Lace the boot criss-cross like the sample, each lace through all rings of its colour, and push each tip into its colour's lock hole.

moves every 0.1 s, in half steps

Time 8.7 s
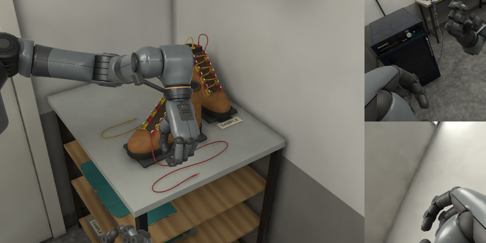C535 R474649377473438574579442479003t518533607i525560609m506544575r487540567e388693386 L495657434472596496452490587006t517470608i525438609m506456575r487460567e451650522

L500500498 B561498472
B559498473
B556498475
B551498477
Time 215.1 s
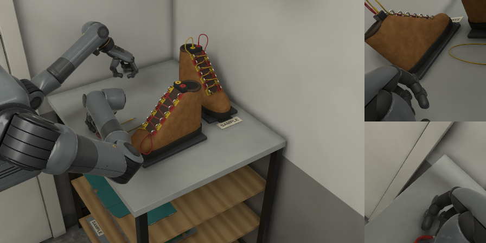C535 R424736564501600500436500577006t517531608i525562609m506544575r487540567e460682460 L445709620500600500401500484005t518469607i525438609m506456574r487460567e371689552

Rt500500501
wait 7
Rt500504500i500496500
Ri500495500
Rt500504500i500495500
Rt500503500i500495500
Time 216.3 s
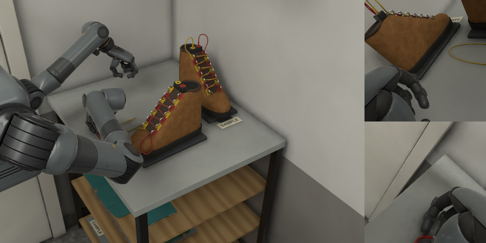C535 R424736564501600500436500577000t517534607i525557609m506544575r487540567e460682460 L445709620500600500401500484005t518469607i525438609m506456574r487460567e371689552

Ri500495500
Rt500503500i500495500
Rt500503500i500495499
Rt500504500i500495499
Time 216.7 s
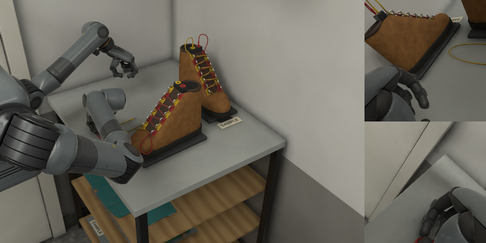C535 R424736564500600500436500577000t517536607i524552609m506544575r487540567e460682460 L445709620500600500401500484005t518469607i525438609m506456574r487460567e371689552

Rt500500499i500499499
Rt501503498i500496497m500500499r500500498
R500502500t501506497i499493496m500500497r500500497
Rt501507498i499492496r500500497
